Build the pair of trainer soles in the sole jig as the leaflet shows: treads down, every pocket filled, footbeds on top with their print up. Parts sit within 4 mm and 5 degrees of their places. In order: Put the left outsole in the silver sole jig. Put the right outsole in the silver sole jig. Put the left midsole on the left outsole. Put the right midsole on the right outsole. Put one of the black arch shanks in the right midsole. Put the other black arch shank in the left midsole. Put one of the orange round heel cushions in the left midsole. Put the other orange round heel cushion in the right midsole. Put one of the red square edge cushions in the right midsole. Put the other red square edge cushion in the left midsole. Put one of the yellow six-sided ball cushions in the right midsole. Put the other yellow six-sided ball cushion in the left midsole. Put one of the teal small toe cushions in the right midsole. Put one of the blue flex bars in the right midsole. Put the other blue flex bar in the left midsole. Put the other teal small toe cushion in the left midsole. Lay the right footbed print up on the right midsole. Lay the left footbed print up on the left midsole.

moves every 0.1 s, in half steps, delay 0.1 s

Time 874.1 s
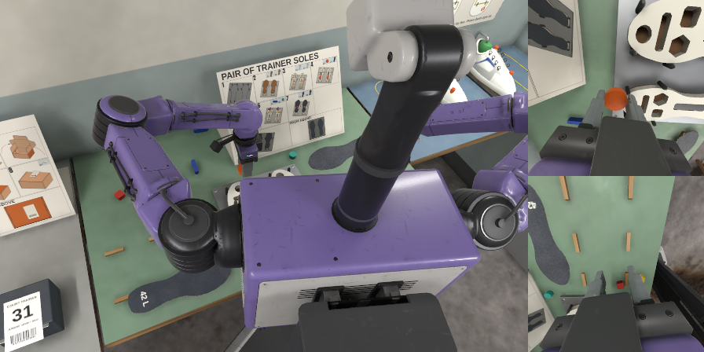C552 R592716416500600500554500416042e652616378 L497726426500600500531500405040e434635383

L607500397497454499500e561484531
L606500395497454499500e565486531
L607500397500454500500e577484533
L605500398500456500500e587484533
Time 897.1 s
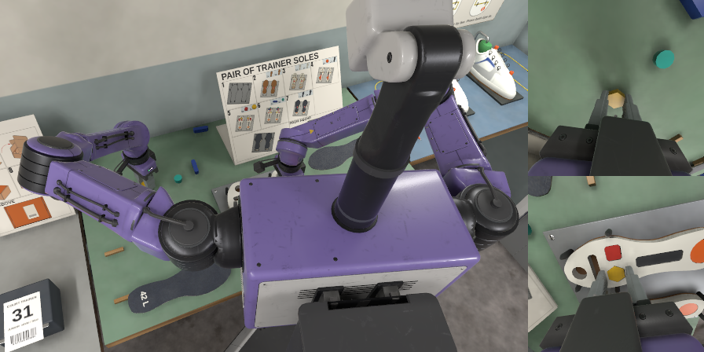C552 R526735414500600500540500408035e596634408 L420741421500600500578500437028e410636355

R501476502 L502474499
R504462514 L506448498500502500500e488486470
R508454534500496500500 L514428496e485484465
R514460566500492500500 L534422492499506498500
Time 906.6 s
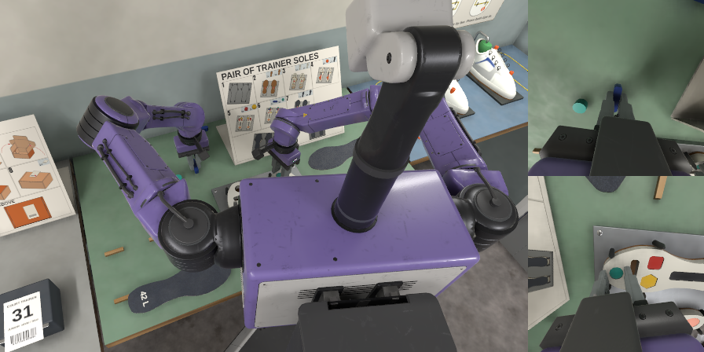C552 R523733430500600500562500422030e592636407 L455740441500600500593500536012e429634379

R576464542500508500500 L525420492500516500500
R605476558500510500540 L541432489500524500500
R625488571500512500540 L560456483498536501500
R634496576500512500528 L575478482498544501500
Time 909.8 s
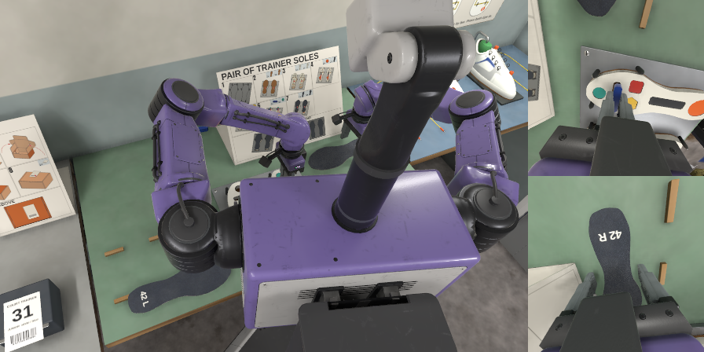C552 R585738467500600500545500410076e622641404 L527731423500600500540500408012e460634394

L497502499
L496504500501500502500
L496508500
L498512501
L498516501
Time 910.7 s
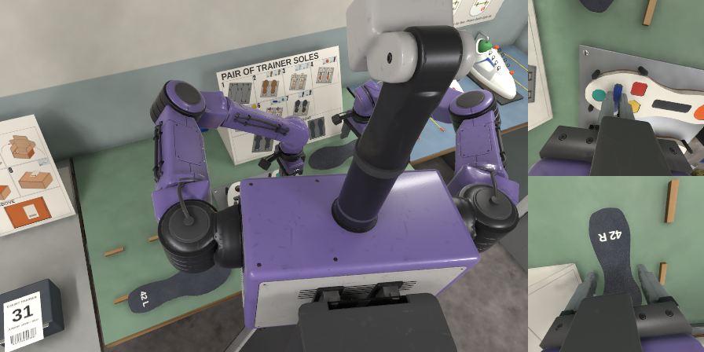C552 R585738467500600500545500410076e622641404 L526734423499600500540500408014e461635394

hold
hold
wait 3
L500486500
L498472501
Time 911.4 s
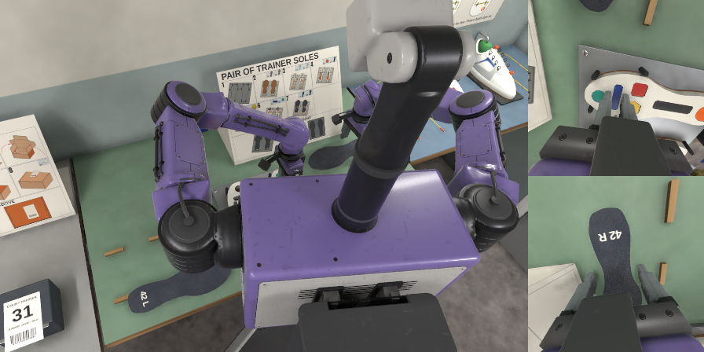C552 R585738467500600500545500410076e622641404 L526735423499600500540500408019e461636394

L489458505501496497500e478478494
L476454510500488496500e463476489
L452462520503476492500e446476484
L430474529505466491540e430482477
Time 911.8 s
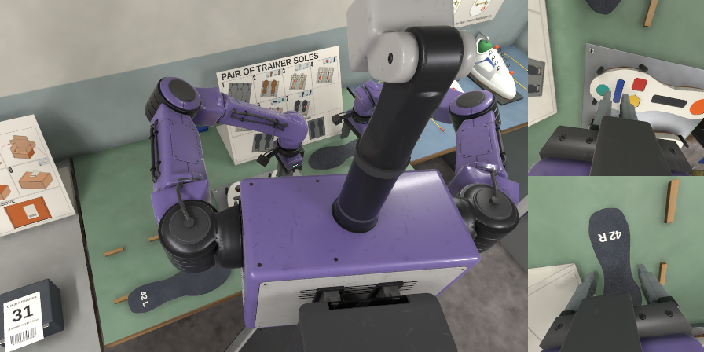C552 R586738466500600500545500410076e622641404 L524729424501600500542500409019e458633394

L412486539506458489540
L401494543506454489534
L396498548508450488500
L394498548510450487500e420496460
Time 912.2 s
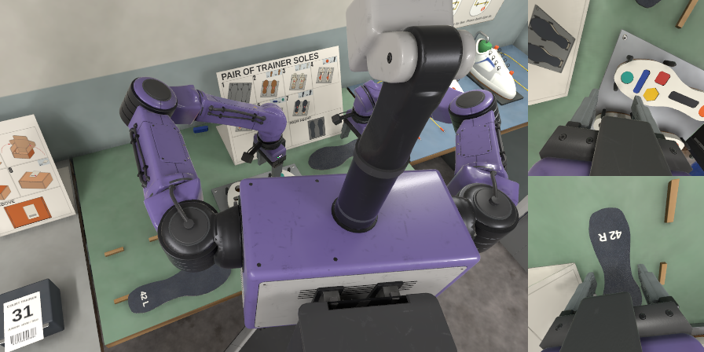C552 R585738467500600500545500410076e622641404 L511727429506600504560500420061e447630390

L394500548511448489500e424502458
L393500549511448489500
L392500547513448490500
L387500545513450490500
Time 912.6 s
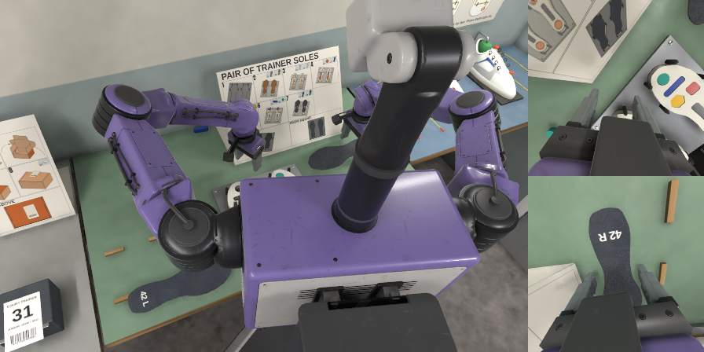C552 R585738466500600500545500410076e622641404 L498727435509599511578500437061e436630384

L387498545514450492500e442502455
L387498547514450492500
L393498555515448494500
L400500566515448494500
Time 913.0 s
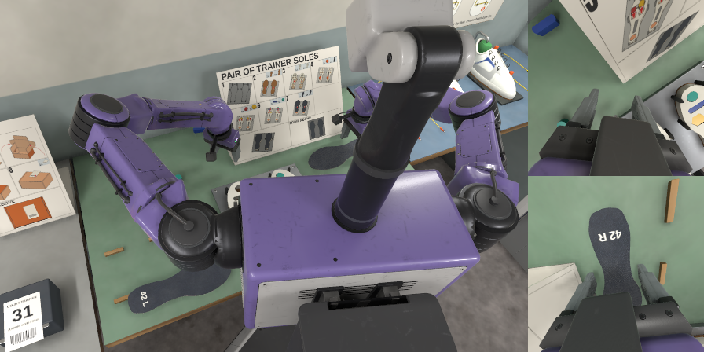C552 R585738466500600500545500410076e622641404 L481727442510597520591499459061e427630377

L409498579516448496500
L419498590516450498500e508510510
L431498605516450498500e526516526
L439498614515450500500e539524536
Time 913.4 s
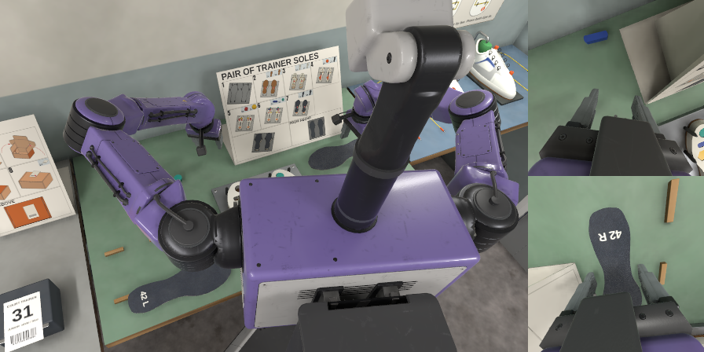C552 R585738466500600500545500410076e622641404 L466727453506595530599498485061e425631375

L449498623515450500500
L456500622516452502500
L472512614516458502500
L488526596513466501500
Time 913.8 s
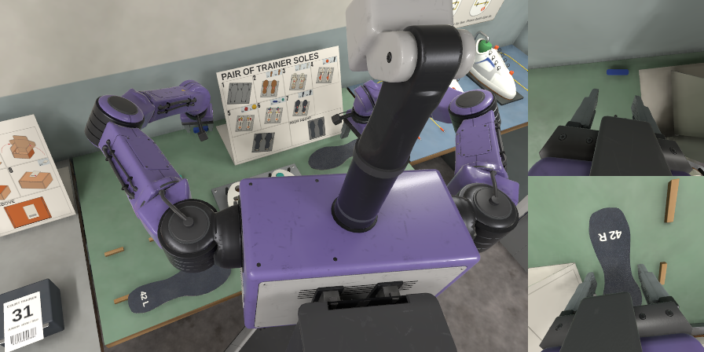C552 R585738467500600500545500410076e622641404 L456727473496592538599499514061e432635381

L498536568509476501500
L502540540
L504534520
L503528507503498501500
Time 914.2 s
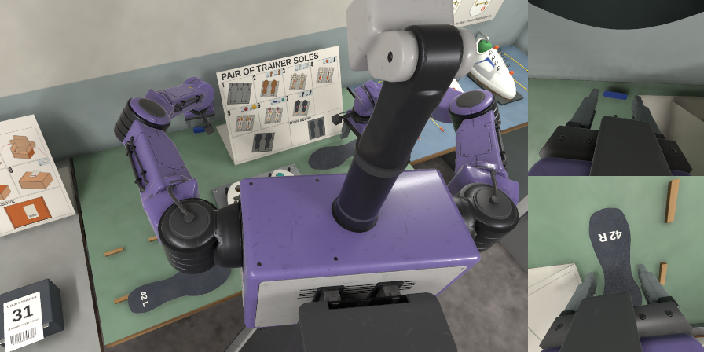C552 R586738467500600500545500410076e622641404 L455732483490591541596498527061e443642388

L503520501
hold
L500506500
hold
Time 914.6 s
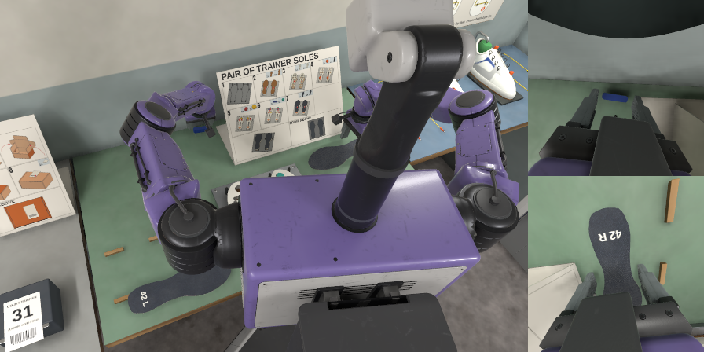C552 R585738467500600500545500410076e622641404 L455735483490590542596498528061e445644389

hold
hold
L502510504
L500518506
L500528506
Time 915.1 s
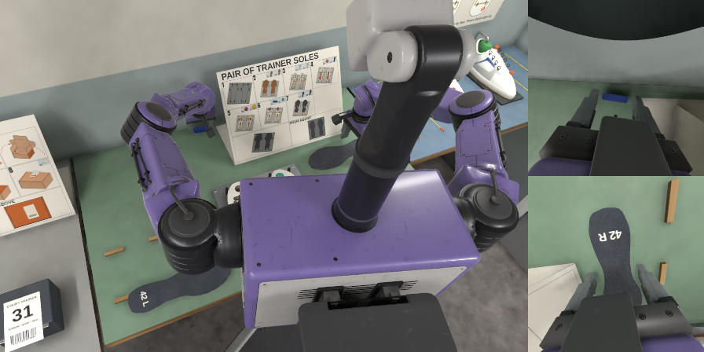C552 R585738466500600500545500410076e622641404 L455736484490590542596498527061e445645389

L500530506
L499526503
L499520503
hold
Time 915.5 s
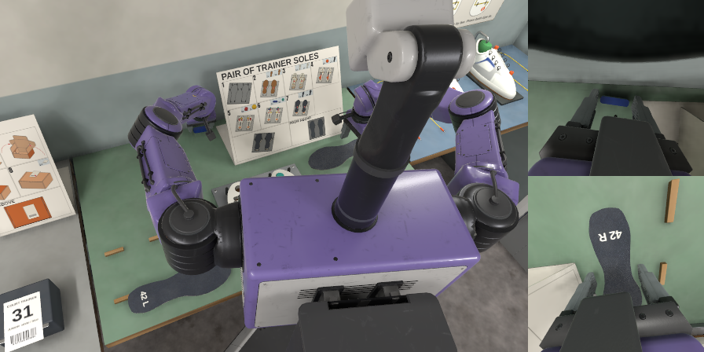C552 R585738467500600500545500410076e622641404 L455740485490590541596498527061e448649390

L500506500
hold
L500500500500500500460
L500500500500500500460
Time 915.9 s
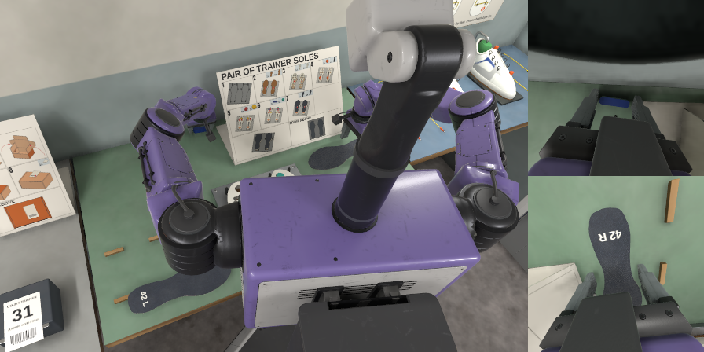C552 R585738467500600500545500410076e622641404 L455741485490590542596498527060e449650390

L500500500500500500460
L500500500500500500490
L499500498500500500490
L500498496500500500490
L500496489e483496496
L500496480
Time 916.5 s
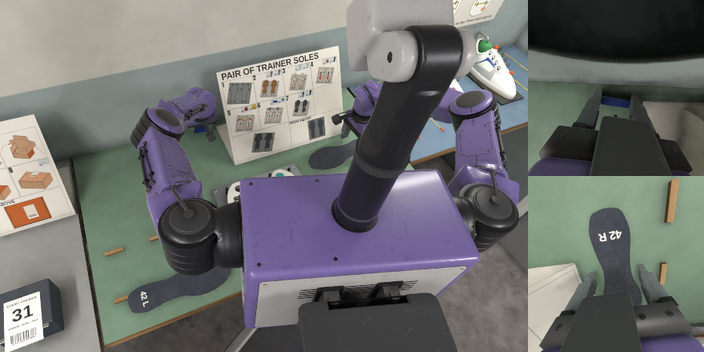C552 R585738467500600500545500410076e622641404 L455741485490590542596498527051e448650390

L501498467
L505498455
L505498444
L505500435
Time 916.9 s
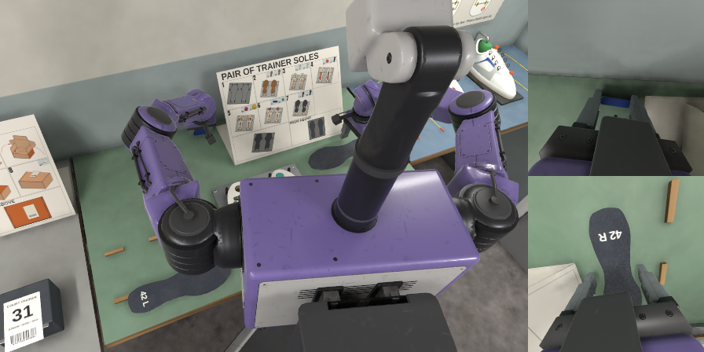C552 R585738467500600500545500410076e622641404 L455741481490590542596498527051e444647388

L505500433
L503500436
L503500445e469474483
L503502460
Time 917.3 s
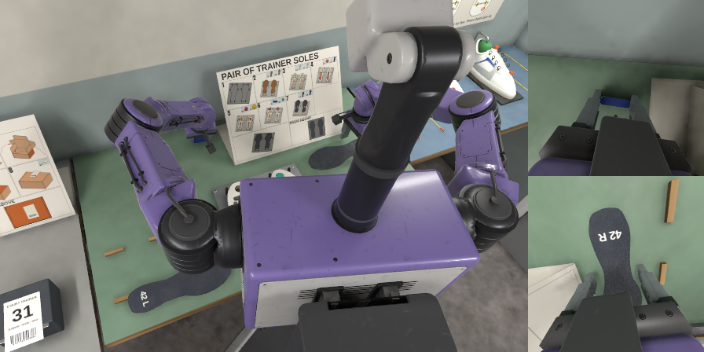C552 R585738466500600500545500410076e622641404 L456741471490590542596498527051e438640386

L502504473
L502504484
L501502491500500500517
hold
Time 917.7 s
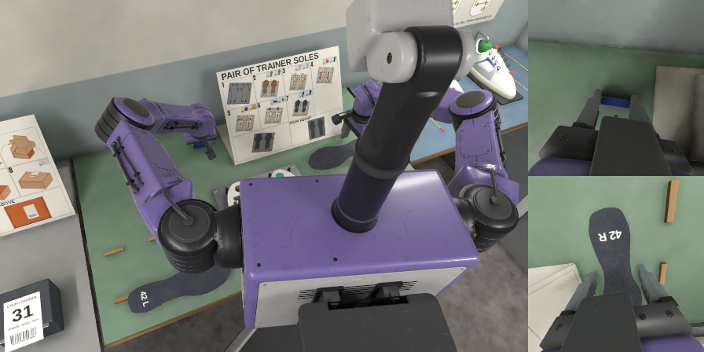C552 R585738466500600500545500410076e622641404 L456741466490590542596498527051e435638384

hold
L500500500
hold
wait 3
L500488500
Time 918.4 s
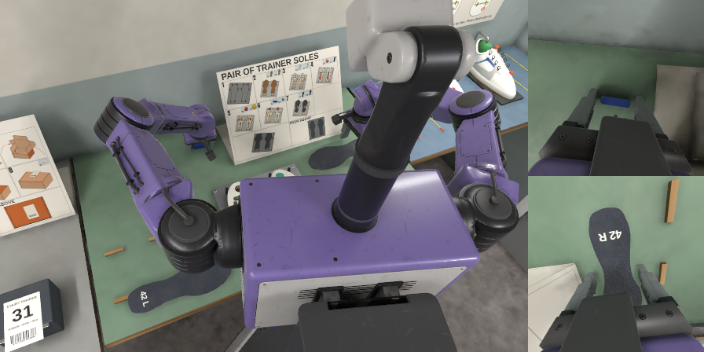C552 R585738467500600500545500410076e622641404 L456741466490590542596498527068e435638384

L500476500498502501500
L500460500498504501500
L502454499497508499500
L502460499493522499500
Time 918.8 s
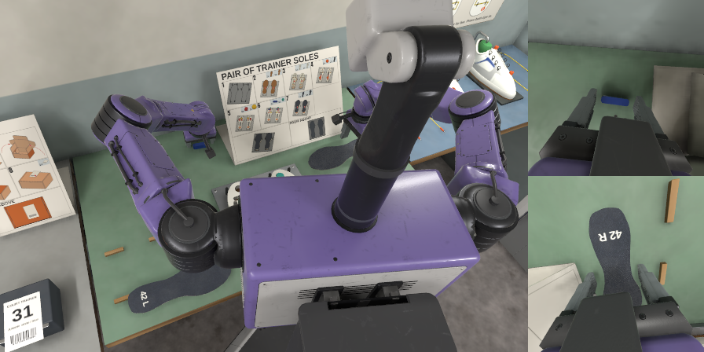C552 R585738467500600500545500410076e622641404 L456738466490591541596499526068e435636383

L504472498488536498500
L506484498485552500500e476518484
L506494500482564499463
L506498498481572501500
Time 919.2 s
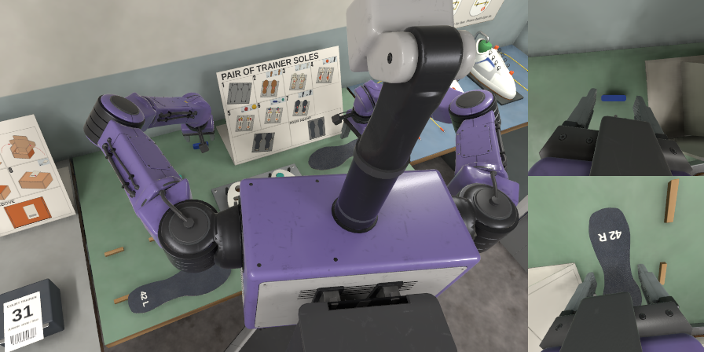C552 R585738466500600500545500410076e622641404 L457733466498593537600499508068e432634381

L506500498479574502500
L505500496480576504500
L503500497481576506500
L503502497482576508500
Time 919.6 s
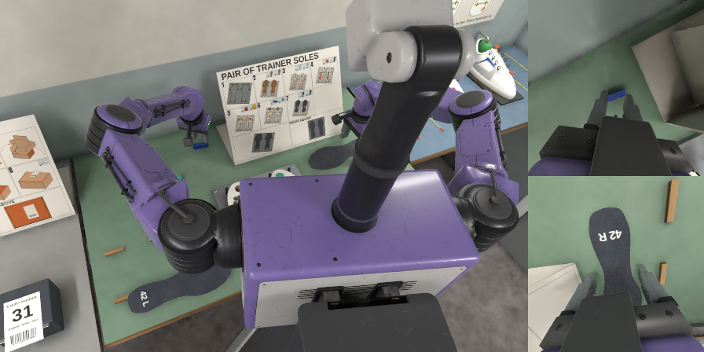C552 R585738466500600500545500410076e622641404 L458733465509596526596499471031e431640380

L500502496483576511500
L501500497484576513500e533530521
L498500496485576515500
L499500498485576517500
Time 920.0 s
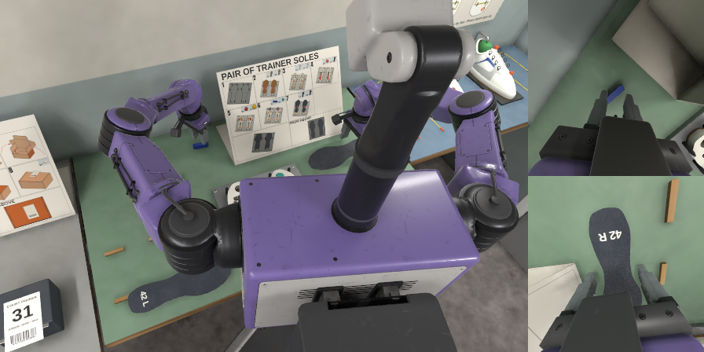C552 R585738467500600500545500410076e622641404 L458733465511599513577500436031e434644383

L497500497488574518500
L497500499490570517500
L497502499492564516500
L496502500495552513500
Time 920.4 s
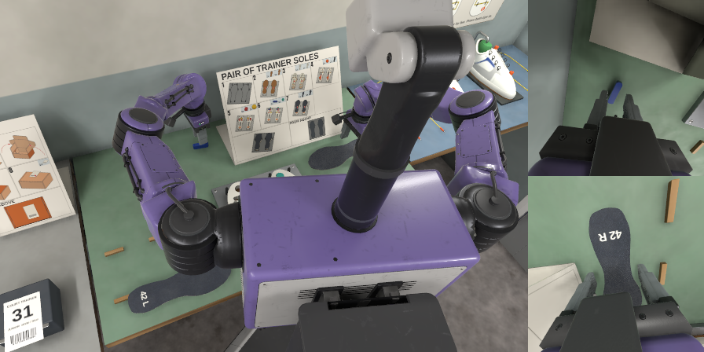C552 R585738467500600500545500410076e622641404 L457733465505600503547500412031e440647386

L496504500496536510500
L498508501499522507500
L498512501
L500512500
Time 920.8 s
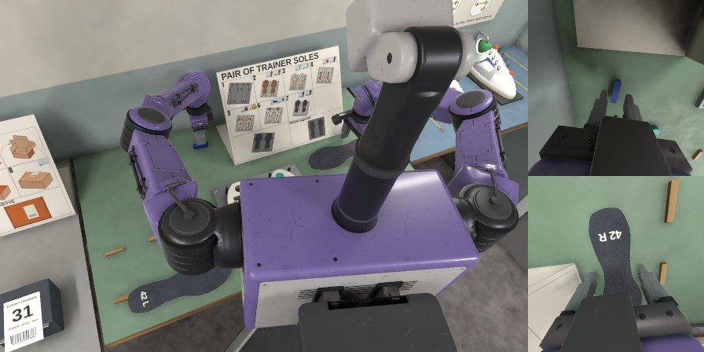C552 R585738467500600500545500410076e622641404 L457734465500600500529500404031e443648388

L500510500
hold
hold
hold
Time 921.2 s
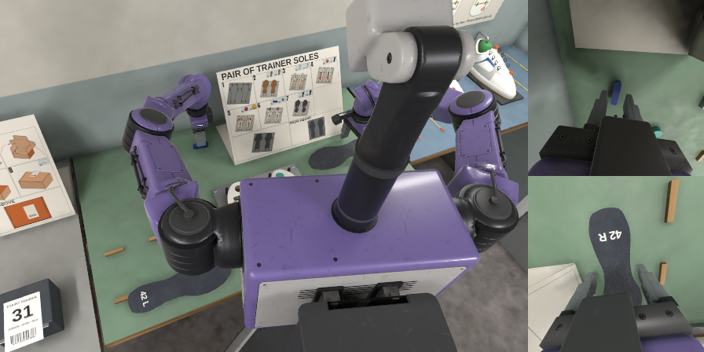C552 R585738467500600500545500410076e622641404 L457736465500600500527500404031e444648388

hold
L501508497
L501518497499498498500
L500526496
L499528498
L500524500
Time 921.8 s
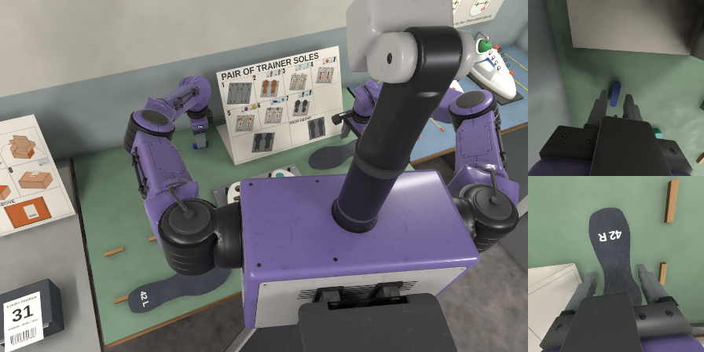C552 R585738466500600500545500410076e622641404 L457738464500600500528500404031e445650388

L500518500
L500512500
hold
hold
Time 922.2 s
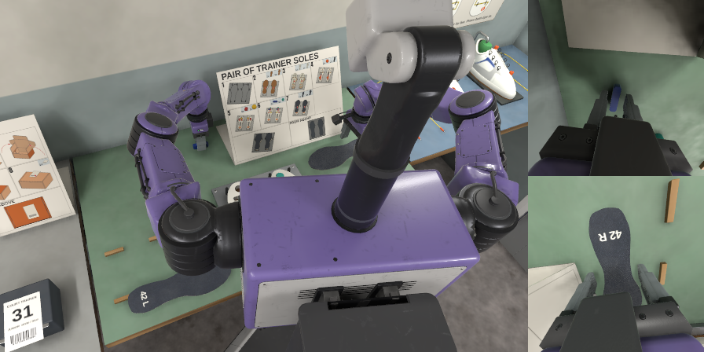C552 R585738467500600500545500410076e622641404 L457741464500600500528500404031e446652388

L500500500500500500469
hold
hold
hold
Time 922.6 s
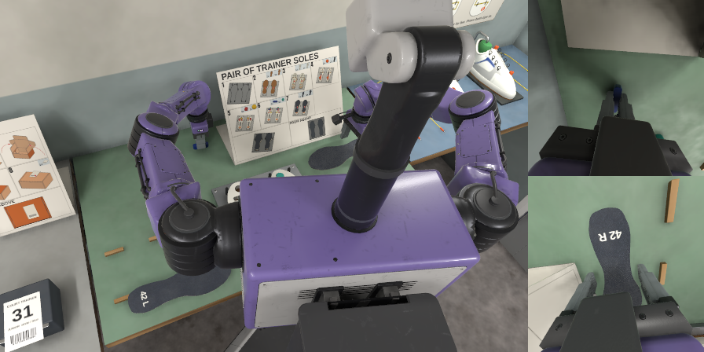C552 R585738467500600500545500410076e622641404 L457741464500600500528500404012e446652388

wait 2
L500488500
L501472497
L503446492e468466490
L508426484e454454484
L522422465500498500500
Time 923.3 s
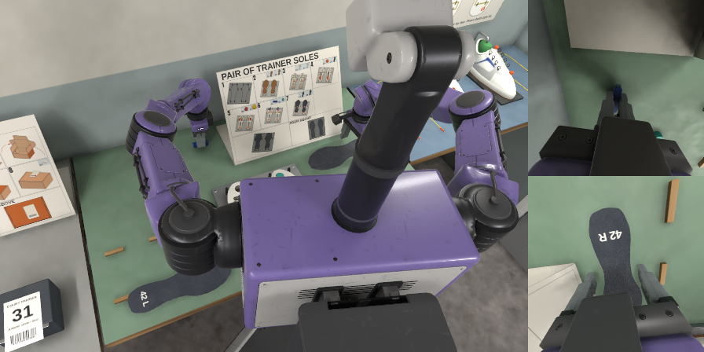C552 R585738467500600500545500410076e622641404 L457738464500600500528500404012e445650388

L536430442500496500500
L555454414500494500500
L567474392498492501500
L577490377497492499500e450460464
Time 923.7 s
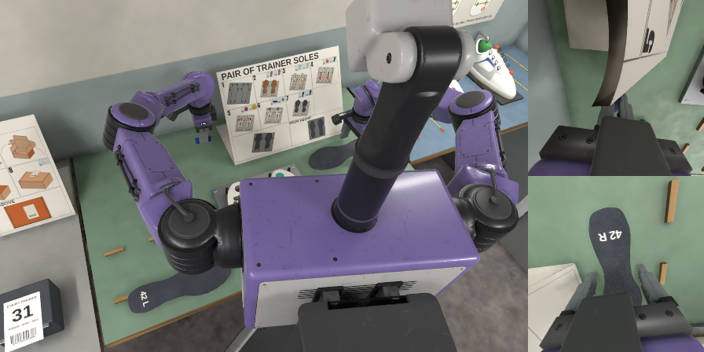C552 R585738467500600500545500410076e622641404 L462727458500600501530501405012e435641384

L581496371497492499500e458466466
L583500368497492499500e466472471
L583500368497492499500e476476478
L583500368497492499500e485478485
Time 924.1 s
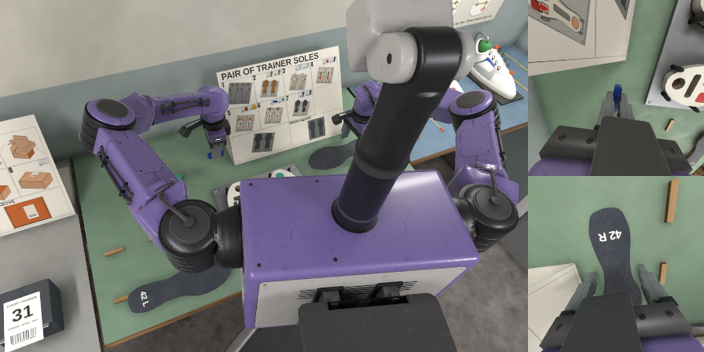C552 R585738466500600500545500410076e622641404 L473726440500600501534501406012e428635378

L582502370498492501500e495480493
L580506375500492500500e502484499
L571510386500492500500e506488504
L554516412
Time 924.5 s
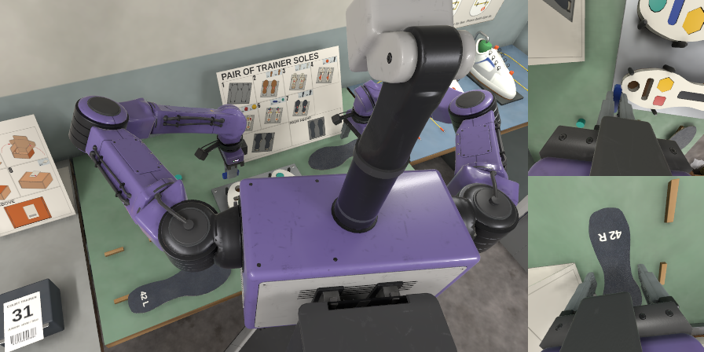C552 R585738466500600500545500410076e622641404 L486726421499600501538501407012e427631377

L536520442
L519524468
L509522485
L504518494
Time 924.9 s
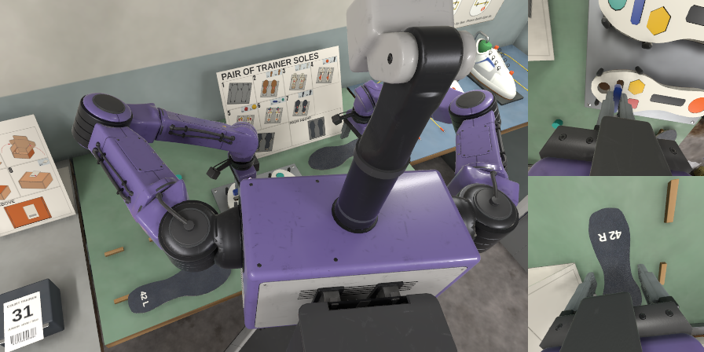C552 R586738466500600500545500410076e622641404 L493729409500600501540501408012e428631378

L501512497
hold
hold
hold
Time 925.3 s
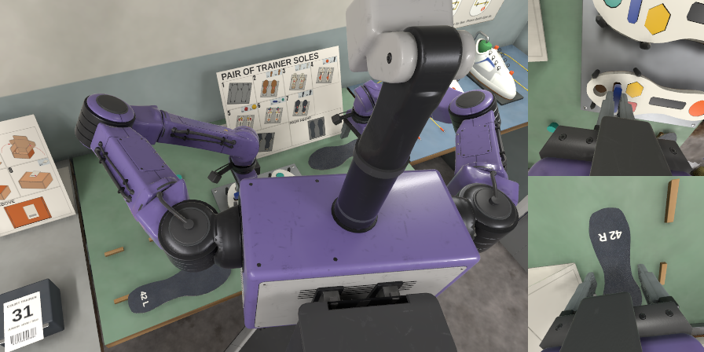C552 R585738467500600500545500410076e622641404 L494731409500600501540501408012e429632379

hold
L498502501498498501500
L498504501
L498510501
L498512501
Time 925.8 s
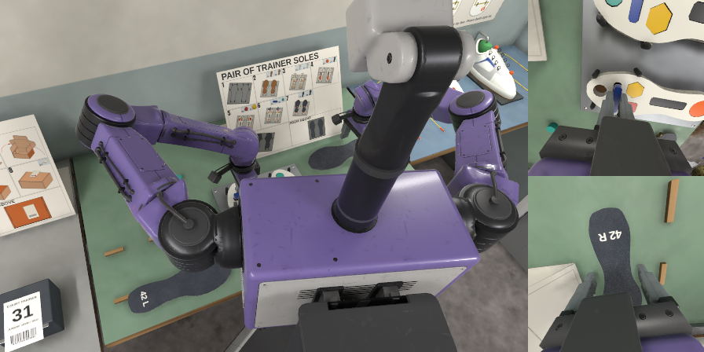C552 R585738466500600500545500410076e622641404 L494732409500600500541500409012e429632379

L500514500
L500514500
L500512500
L500510500499500498510
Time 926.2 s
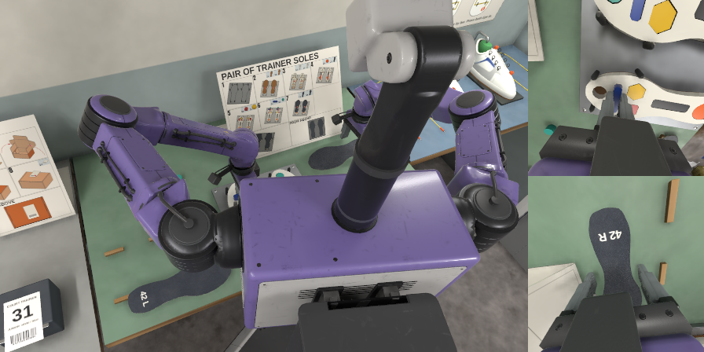C552 R585738467500600500545500410076e622641404 L493734409499600500541500409012e430633379

L499506498499500498507
hold
L500500500500500500500
L500500500
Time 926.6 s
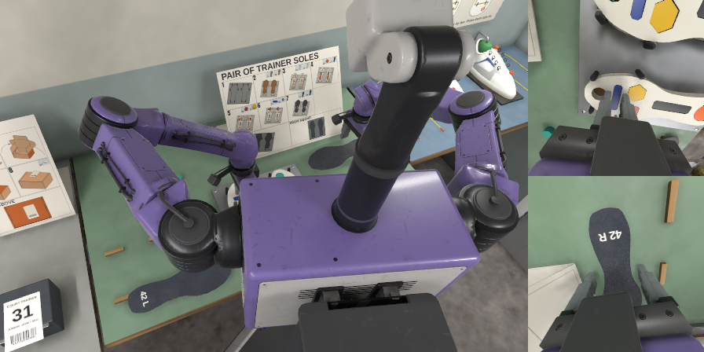C552 R585738467500600500545500410076e622641404 L493735409500600499541499409019e430634379

hold
hold
L500488500
L498478501
L487464505e480484482
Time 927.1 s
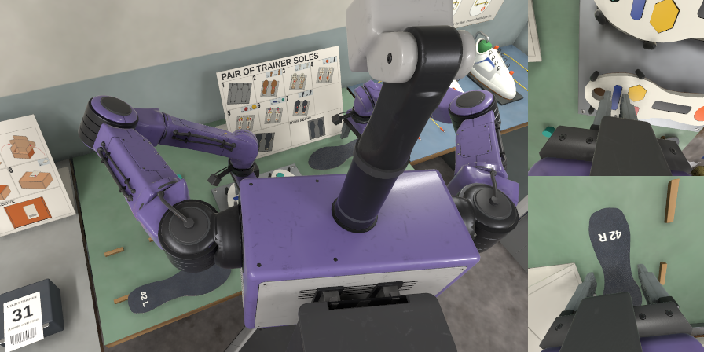C552 R585738467500600500545500410076e622641404 L493735409500600499541500409019e430634379

L470456510
L438460524500498500500
L409472536
L385484546500496500500e442500440
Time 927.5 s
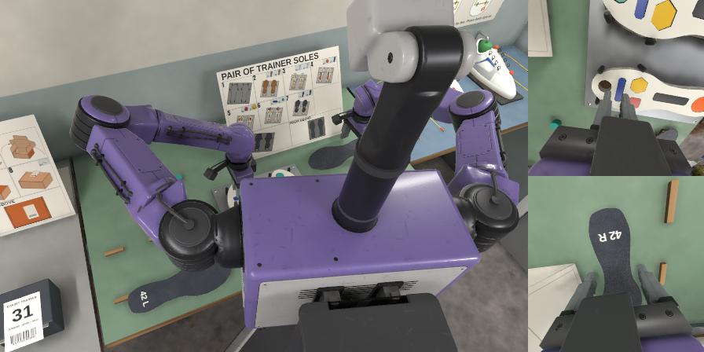C552 R586738467500600500545500410076e622641404 L490729410500600500541500409019e426631376

L374494551500496500523e444508439
L367496551e449516441
L366498552
L366502552501498502500
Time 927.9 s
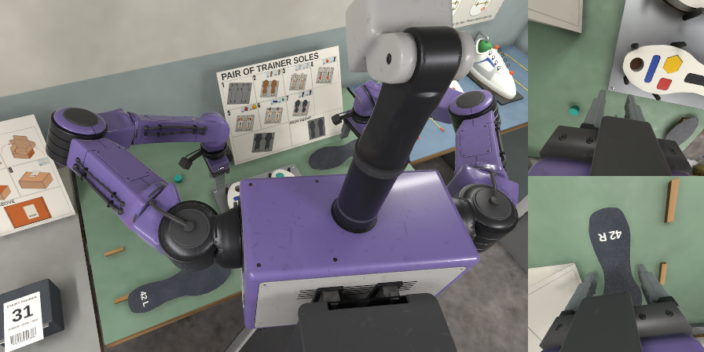C552 R585738467500600500545500410076e622641404 L472727417500600500542500409042e418632367

L367506551501496502500
L380518546
L400530540
L431538527
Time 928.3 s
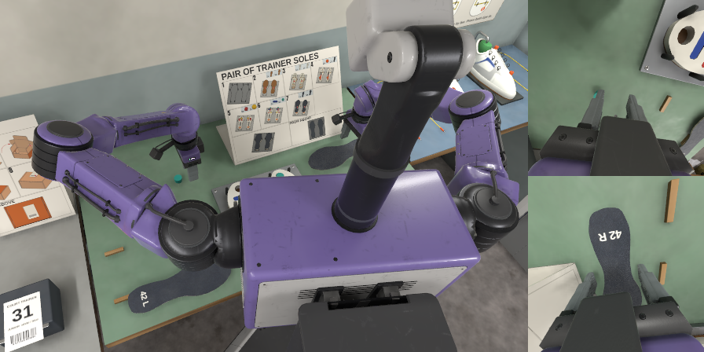C552 R585738466500600500545500410076e622641404 L454727424500600500543500410042e414633361

L459538517
L482532508
L493526503e501514502
L496518502
